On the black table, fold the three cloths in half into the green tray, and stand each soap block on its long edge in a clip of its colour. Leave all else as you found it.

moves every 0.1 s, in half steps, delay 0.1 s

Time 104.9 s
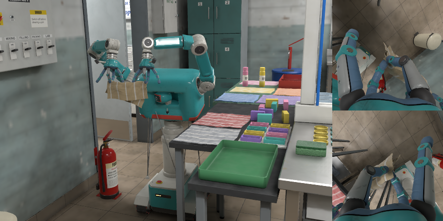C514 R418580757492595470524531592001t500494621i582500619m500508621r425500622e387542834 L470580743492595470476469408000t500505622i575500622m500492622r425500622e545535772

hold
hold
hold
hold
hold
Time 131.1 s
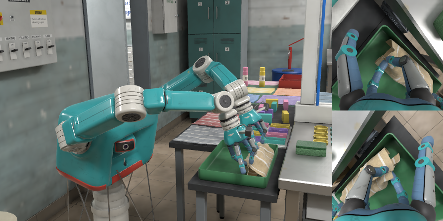C514 R566613521540590482418544536000t500494621i583500619m500508621r425500622e473561516 L587613572541590483582456464000t500505622i575500622m500492622r425500622e544554649

R505462502499500498500 L503462503499500498500
R506462504 L504462505
R503462503 L505462502
R503462503499500498500 L505462502
R504464505 L503464503499500498500
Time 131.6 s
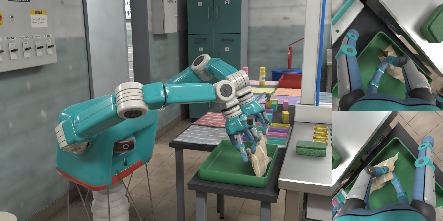C514 R567604522541589482418545535000t500494621i583500619m500508621r425500622e474559519 L589604572541590483582455464000t500505622i575500622m500492622r425500622e543552650

R505466507 L502466505
R504468505 L502468505
R502470505 L504470505e491490500
R503472507 L503472507
R503472507 L503472507
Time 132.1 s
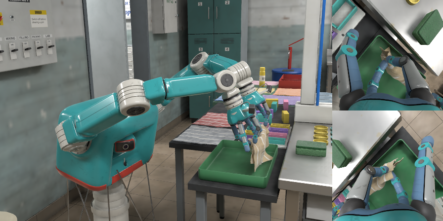C514 R568596523542589482418545535000t500494621i583500619m500508621r425500622e475558523 L590596573542589482582455465000t500505622i575500622m500492622r425500622e541550650

R503470507 L503472507
R501474508 L501474508
R499486507 L499486507
R495500504 L496500506
R495508502 L495510504
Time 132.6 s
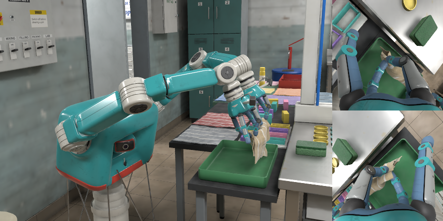C514 R569591525542589482418545535000t500494621i583500619m500508621r425500622e476557527 L591591575542589482582455464000t500505622i575500622m500492622r425500622e540548651

R495510502 L495510502
R495510502 L495510502
R494510501 L494510501
R497510497 L497508497
R499508492 L499508494
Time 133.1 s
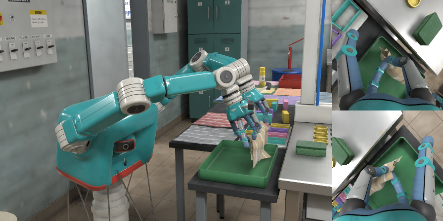C514 R568594525542589482418545535000t500494621i583500619m500508621r425500622e475557524 L590594575542589482582455465000t500505622i575500622m500492622r425500622e541548652

R503504488 L501506488
R505502487 L503504488
R504502489 L503502488
R503502488 L503500488
R503502488 L503500488
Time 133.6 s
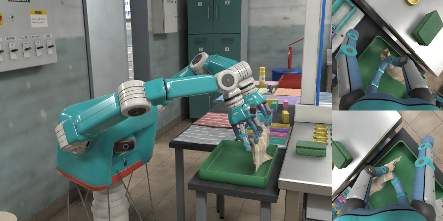C514 R569596522542589482418545535000t500494621i583500619m500508621r425500622e476559524 L591597572542589482582455464000t500505622i575500622m500492622r425500622e541550649

R503502488 L505502487
R505500491 L504502489
R503500492 L501500493
R500498496 L500498496
R500498496 L500498496
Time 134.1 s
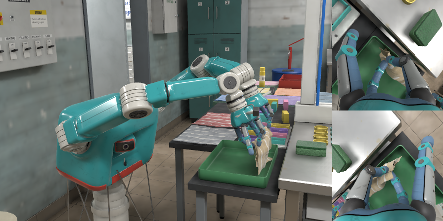C514 R570598519542589482418545535000t500494621i583500619m500508621r425500622e477561523 L592597569542589482582455465000t500505622i575500622m500492622r425500622e541552645

hold
hold
hold
hold
hold
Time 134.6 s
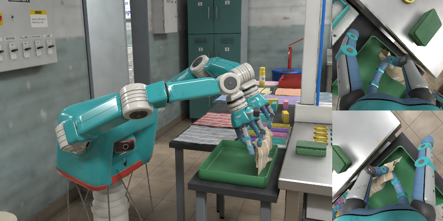C514 R571598519542589482418545535000t500494621i583500619m500508621r425500622e477561523 L592598569542589482582455464000t500505622i575500622m500492622r425500622e541553644

hold
hold
hold
hold
hold
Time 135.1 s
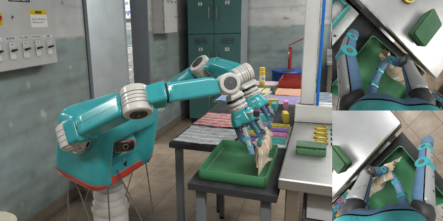C514 R571598519542589482418545535000t500494621i583500619m500508621r425500622e477561523 L592598569542589482582455465000t500505622i575500622m500492622r425500622e541553644

hold
hold
hold
R498498501 L499498498
R499500498 L500500496
R501502497 L501502493
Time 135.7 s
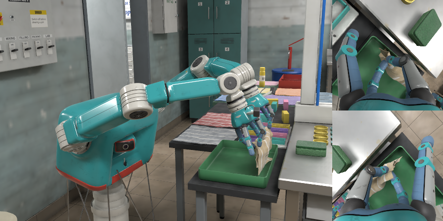C514 R571598519542589482418545535000t500494621i583500619m500508621r425500622e477561523 L592598569542589482582455465000t500505622i575500622m500492622r425500622e541553644

R501502497 L503504492
R499502498 L501504493
R497504499 L499502494
R496506500 L498504495
R492508501 L494508501
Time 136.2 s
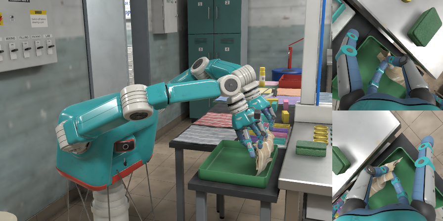C514 R571599518542589482418545535000t500494621i583500619m500508621r425500622e477562523 L593599566542589482582455465000t500505622i575500622m500492622r425500622e541555642

R486512504 L489512505
R484512507e486486489 L487512506
R484512507 L485514506
R484512507 L486512508
R484512507 L486512508
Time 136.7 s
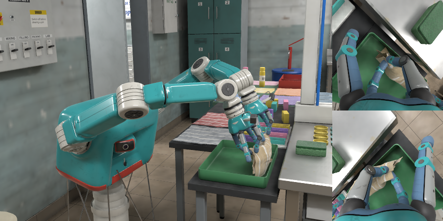C514 R568603519542589482418545535000t500494621i583500619m500508621r425500622e474560520 L591603567542589482582455464000t500505622i575500622m500492622r425500622e542554644

R484512507 L484512507
R484512507 L484512509
R482514508501500502500 L484512509501500502500
R480514509 L482514510
R480514509 L481516511
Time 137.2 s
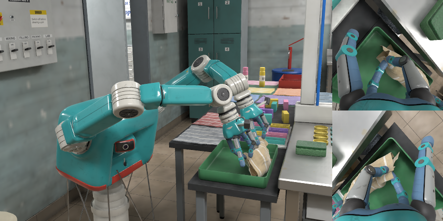C514 R564608521541589482418545535000t500494621i583500619m500508621r425500622e471558516 L587607569541589482582455464000t500505622i575500622m500492622r425500622e542553647

R478514510501500502500 L479516511501500502500
R478514510 L481514511
R478516510501500502500 L481514511
R479516511 L479514511501500502500
R479514511501500502500 L480514513e496492506
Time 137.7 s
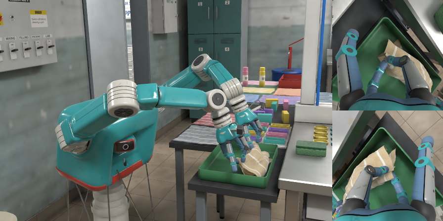C514 R559612523540590483417544536000t500494621i583500619m500508621r425500622e468557514 L582613572540590483582456464000t500505622i575500622m500492622r425500622e542552650

R478514510 L481514512501500502500
R480514509501500502500 L482514510
R482512510 L484512509501500502500
R484512509501500502500 L486512508
R485510506 L488510507
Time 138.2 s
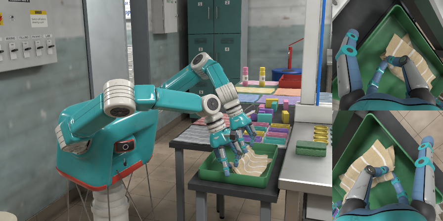C514 R554617525539591483417542536000t500494621i583500619m500508621r425500622e465556512 L577617574539591483583458464000t500505622i575500622m500492622r425500622e542550651

R487510506501500502500 L488512507
R487512506 L488512507501500502500
R487512506 L487512506
R489510505 L489508505
R492506506 L491506504
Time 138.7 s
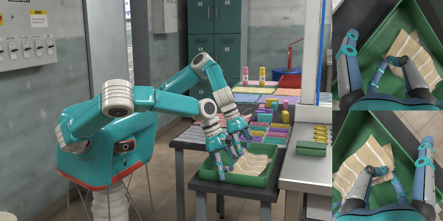C514 R551621527538591484416541536000t500494621i583500619m500508621r425500622e464556511 L574621576538591484584459464000t500505622i575500622m500492622r425500622e542550652

R493504503501500502500 L495504504
L497502503
hold
R499496503
hold
hold
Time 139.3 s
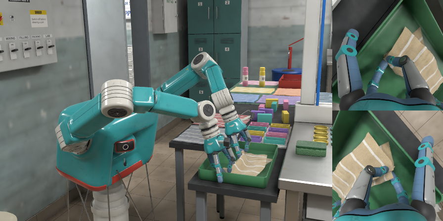C514 R549623528537592484416540536000t500494621i583500619m500508621r425500622e464556510 L573623577538591484584459464000t500505622i575500622m500492622r425500622e542550653

Ri502500498m500476482
Rt500510492i504500497m500483488r494500497
Rt500497499i506500496m500499498r488500494
Rt500487502i512500491m500510502r484500491
Rt500486502i511500492m500513503r486500491
Rt500488503i507500495m500513504r491500493
Rt500495501m500507502r495500495
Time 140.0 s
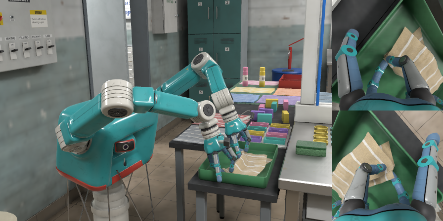C514 R549623528537591484416540536016t500484622i590500614m500514621r410500614e464556510 L573623577538591484584459464000t500505622i575500622m500492622r425500622e542550653

Rt500499500i504500497r497500497
Rt500501500m500500499r498500498
R498496501i503500497m500499500r498500498
hold
R496494502i503500498r498500498
R495490502t500499500i502500498m500501500
R491486504502500504500i503500497
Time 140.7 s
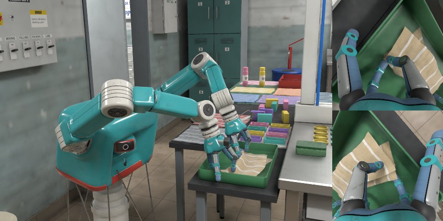C514 R549623528537592484416540536026t500480623i594500611m500520623r409500613e464556510 L573623577538591484584459464000t500505622i575500622m500492622r425500622e542550653

R489484505502500505500i501500499m500502500r496500497
R489482505502500505500
R489480505503500507500t500499500m500502500
R493478503505500511500m500501500r497500497
R496478502506500513500t500498500m500501500r497500497
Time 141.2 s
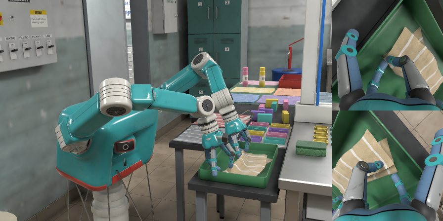C514 R547619529533593486414536537029t500479623i596500608m500521623r407500611e463555510 L573623577538591484584459464000t500505622i575500622m500492622r425500622e542550653

R500480500505500515500m500501500r497500497
R502480499507500516500r498500498
R504482498507500516500m500501500
R504484498506500515500t500499500m500501500
R504486500506500513500r498500498
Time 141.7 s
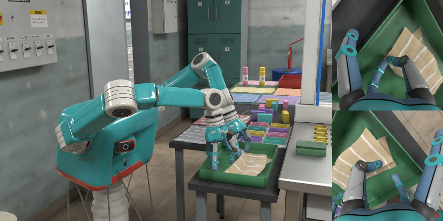C514 R547614529519598492410521539032t500477623i596500608m500523623r408500612e467557513 L573623577538591484584459464000t500505622i575500622m500492622r425500622e542550653

R504488498505500511500r496500496
R502490499501500508500
R500492500502500504500
R498494501501500502500
hold
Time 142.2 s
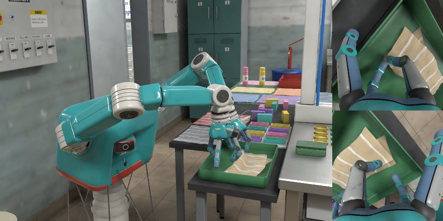C514 R547612529510599496409511539033t500476623i596500608m500523623r408500612e471559516 L573623577538591484584459464000t500505622i575500622m500492622r425500622e542550653

hold
R501500502t500501500
R501504502m500498499
R502510499501500502500t500505498i499500501m500493497r497500497
R504512498t500503500i501500500m500497500r496500496
